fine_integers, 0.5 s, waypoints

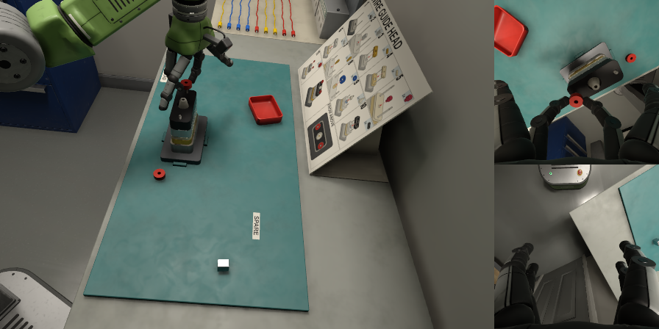R 523 92 190, 0 0 -100, 0 100 0, 126, tips 18 -74 147, 18 74 147, -18 74 147, -18 -74 147. L 317 632 151, 0 0 -100, -11 -99 0, 126, tips 18 99 131, 18 -103 129, -18 -18 149, -18 17 150. Base. Camera 662 178 580, -25 59 -77, 86 50 11
52250,9245,19038,0,-31394,32,12610,1842,-7384,14667,1842,7365,14673,-1842,7366,14673,-1842,-7366,14673,31673,63170,15130,31353,-1786,-9,12610,1843,9869,13095,1842,-10253,12927,-1842,-1821,14947,-1842,1729,14951,0,0,0

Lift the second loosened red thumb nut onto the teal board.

52238,9200,19049,0,-31389,31,12610,1842,-7381,14669,1842,7362,14674,-1842,7362,14674,-1842,-7362,14675,36631,56111,16386,30156,-8842,-30,12610,1843,9873,13091,1842,-10420,12763,-1842,-639,14638,-1842,549,14616,10,7,-2
